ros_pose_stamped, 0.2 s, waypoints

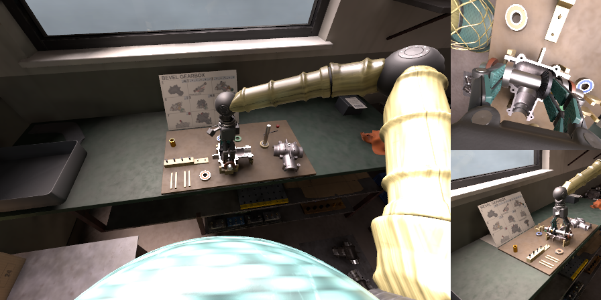R 674 -28 115, -7 -1 -100, 99 12 -7, 83. Base. Head -2 49. Camera 129 -3 735, 66 -2 -75, -3 -100 0
pose: {position: {x: 0.6740, y: -0.0285, z: 0.1153}, orientation: {x: -0.663, y: -0.748, z: 0.028, w: 0.022}}
gripper: {position: 0.0830}
base: {forward: 0.0000, left: 0.0000, turn_left: 0.000}
head: {pan: -0.031, tilt: 0.851}

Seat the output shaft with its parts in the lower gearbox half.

pose: {position: {x: 0.6753, y: -0.0268, z: 0.1170}, orientation: {x: -0.663, y: -0.748, z: 0.029, w: 0.024}}
gripper: {position: 0.0727}
